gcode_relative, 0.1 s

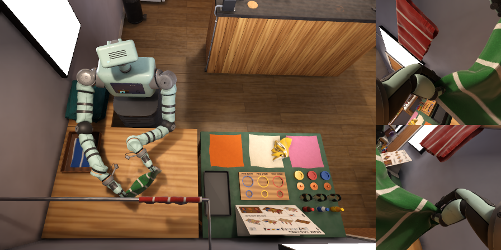R 702 17 268, 39 36 -85, 63 57 53, 0, tips 13 33 103, 18 44 104, 2 40 105. L 564 166 266, 39 37 -85, -63 -57 -53, 0, tips 14 -36 102, 18 -47 104, 4 -46 104. Base. Camera 758 316 1495, -37 4 -93, 0 100 4

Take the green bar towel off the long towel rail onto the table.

T1 G91 G1 X4.2 Y2.0 Z-4.1 A0.0 B0.0 C0.0 S0.3
T2 G91 G1 X2.9 Y3.3 Z-3.9
